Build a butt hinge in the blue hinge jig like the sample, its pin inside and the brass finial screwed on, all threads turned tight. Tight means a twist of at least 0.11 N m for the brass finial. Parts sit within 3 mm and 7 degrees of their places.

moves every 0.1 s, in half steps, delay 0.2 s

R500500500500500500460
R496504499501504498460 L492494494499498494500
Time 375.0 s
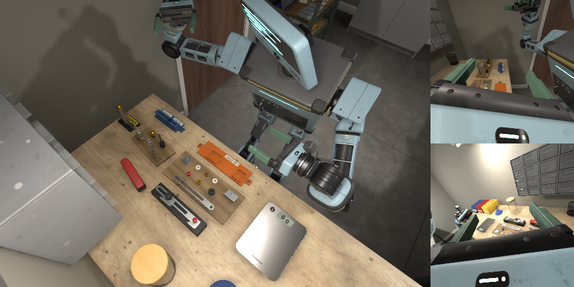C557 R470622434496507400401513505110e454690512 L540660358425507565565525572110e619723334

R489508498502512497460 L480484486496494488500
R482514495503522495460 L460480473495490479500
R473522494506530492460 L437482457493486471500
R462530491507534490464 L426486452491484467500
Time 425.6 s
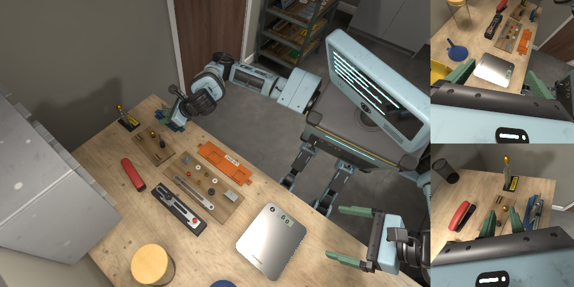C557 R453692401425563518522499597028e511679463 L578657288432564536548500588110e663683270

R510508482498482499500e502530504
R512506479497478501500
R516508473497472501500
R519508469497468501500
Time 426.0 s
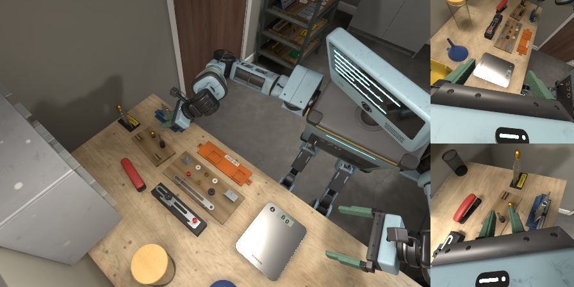C557 R454692398423563511513499599028e512678464 L578657288432564536548500588110e664682270

R522510469497466501500
R522510469497466501500
R520510470497468501500
R519510472497470501500
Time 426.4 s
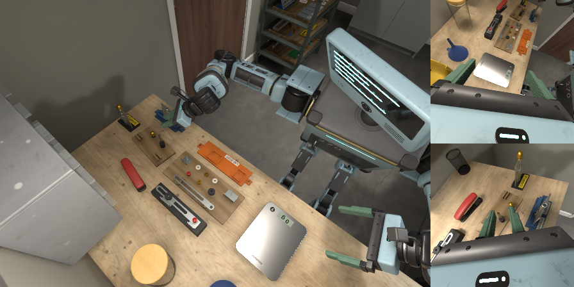C557 R455692398423563506508499600028e514681467 L578657288432564537548500588110e664682270

R517508475499474502500
R512504482499480502500
Re508502510
R503500499e496542488
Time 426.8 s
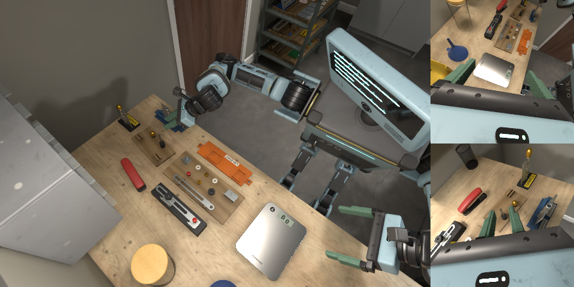C557 R457693396422563497496500600028e515685468 L578657288432564537548500588110e664682270

Re502486508
Re496538488
Re494548484
Re492552483
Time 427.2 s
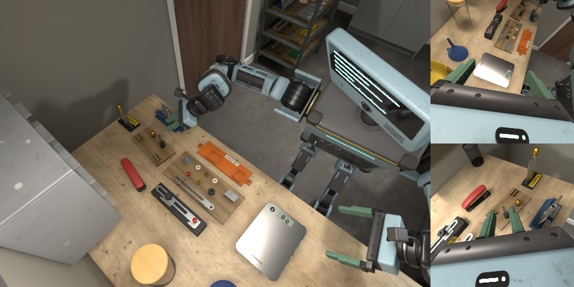C557 R458693395422562493491500600028e515686469 L578657288432564537548500588110e664682270

Re492552483
Re492552483
R500498500e492550480
R501496496
Re501486503
Re491546482
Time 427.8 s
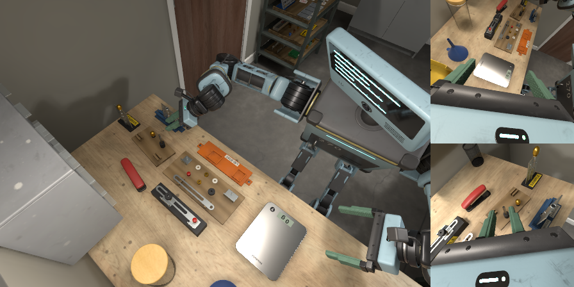C557 R458693395422562493491500600028e515685469 L578657288432564537548500588110e664682270

R500500500e492550483
Re492550483
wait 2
R496512499
R488526499499500502500
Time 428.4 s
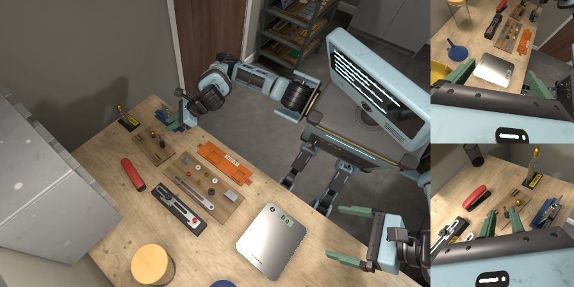C557 R458693394422562493491500600028e515685469 L578657288432564537548500588110e664682270

R483542500e506500512
R478550500
R474552499
R470546498
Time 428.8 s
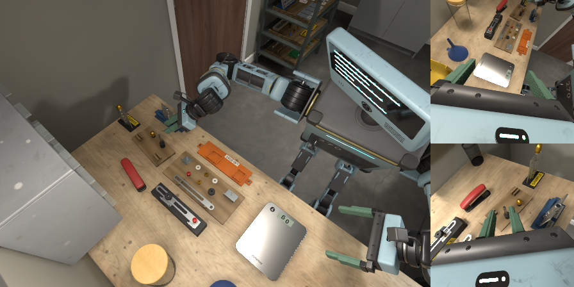C557 R456698394422562493492501600028e516685470 L578657288432564537548500588110e664682270

R468534497
R472526495
R481516496
R488510499
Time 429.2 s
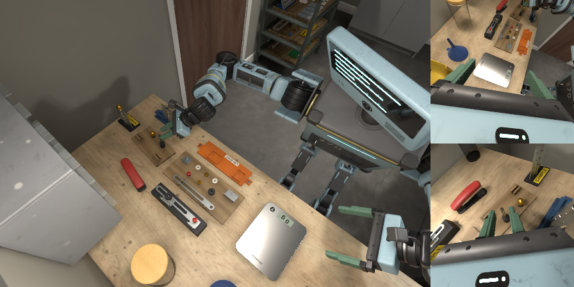C557 R449708394421562493492500600028e516685470 L578657288432564536548500588110e664682270

hold
hold
R500500500500500500472
hold
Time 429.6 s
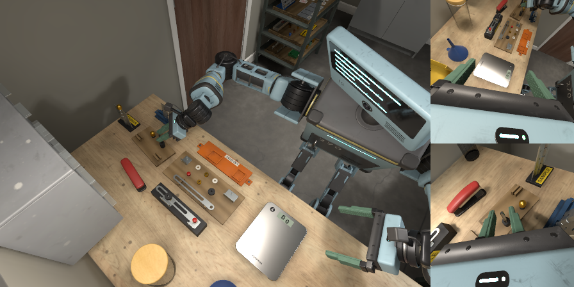C557 R446711394421561493492500600028e515684469 L578657288432564536548500588110e664682270

hold
hold
hold
hold
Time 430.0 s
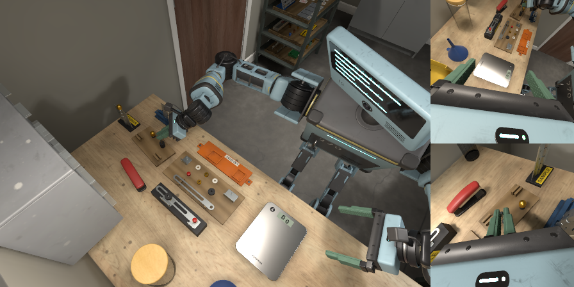C557 R446711393421561493492500600007e515684469 L578657288432564536548500588110e664682270

hold
hold
R498502503
R498504506
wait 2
R499502502
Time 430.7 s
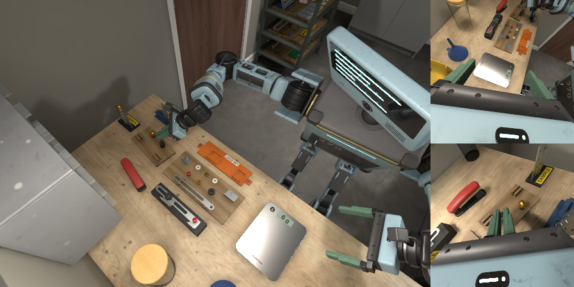C557 R446711394421561492491501600007e516684470 L578657288432564537548500588110e664682270

R499496502
R499484502
R499462502
R501442503
R501434516501496503500
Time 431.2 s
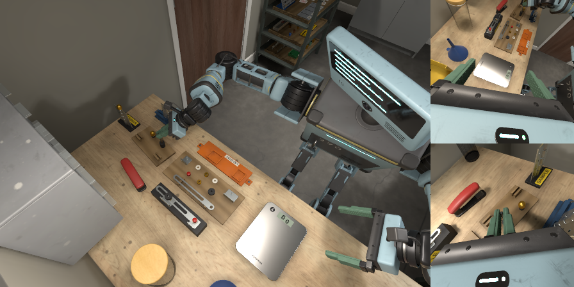C557 R446708394422562493492501600007e516684470 L578657288432564537548500588110e664682270

R502432528502492501500
R504428547500488500500
R505426557499486502500
R507436561501484503500
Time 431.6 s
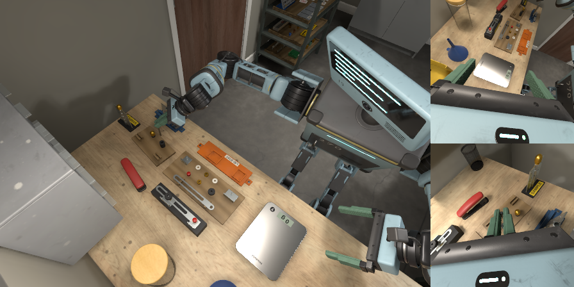C557 R446694398422561490487500599007e517684471 L578657288432564537548500588110e664682270

R506452555502484501500e528506534
R503476541500488500500e525504527
R503496524500492500500
R500500510
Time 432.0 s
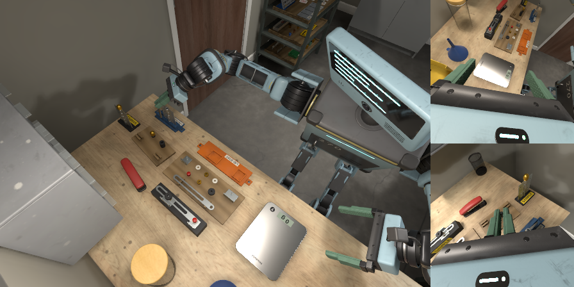C557 R448682411423561481476500597007e523687478 L578658288432564537548500588110e664682270

R501504503
hold
hold
R503502514
R505502528
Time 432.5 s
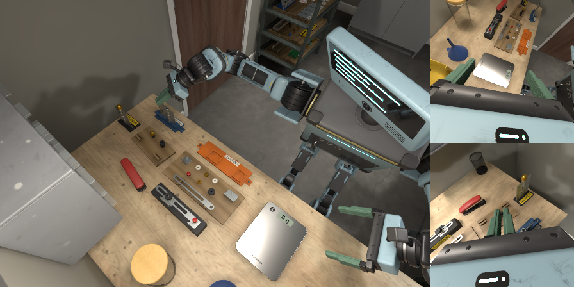C557 R448682413423561479473500596007e525689480 L578657288432564537548500588110e664682270

R509502540503500499500
R512504547
R509510543
R505512535
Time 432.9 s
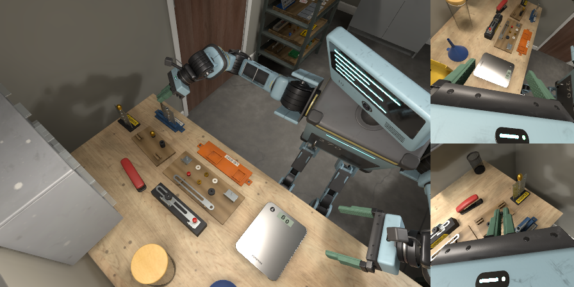C557 R449682419424561479473500596007e528690483 L578657288432564537548500588110e664682270

R504516519
R501518506
R500522500e504510501
R501522498
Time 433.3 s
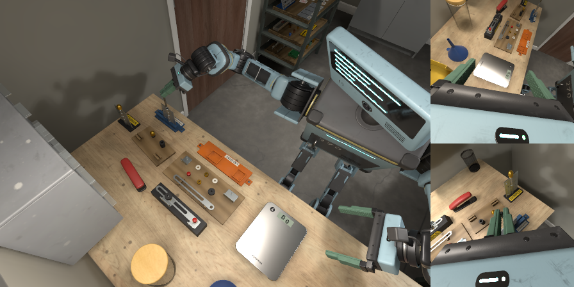C557 R451685426424561479473499596007e533693487 L578657288432564537548500588110e664682270

R500514500
hold
R500500500
hold
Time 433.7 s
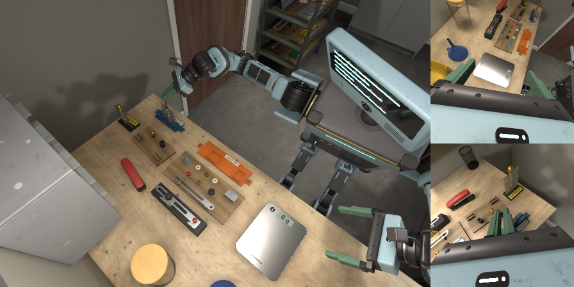C557 R451689426424561479473499596007e535695488 L578657288432564537548500588110e664682270

R500500500
R500508500
R500516500
R500520500
R500522500
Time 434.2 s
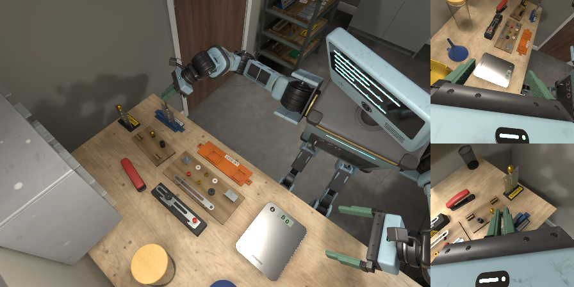C557 R451689426424561479473499596007e535695488 L578657288432564537548500588110e664682270

R500530500
R500538500
R500538500e514514507
R500536500e509514501
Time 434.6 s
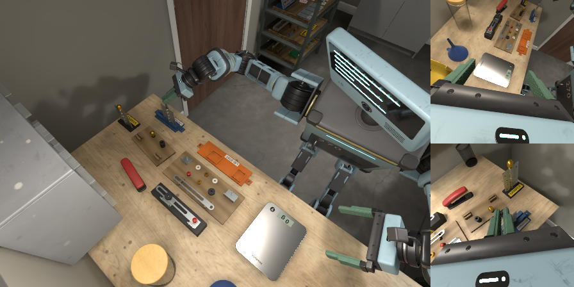C557 R451695426424561480474499596007e537696489 L578657288432564537548500588110e664682270

R500526500
R500514500500498500521
hold
hold
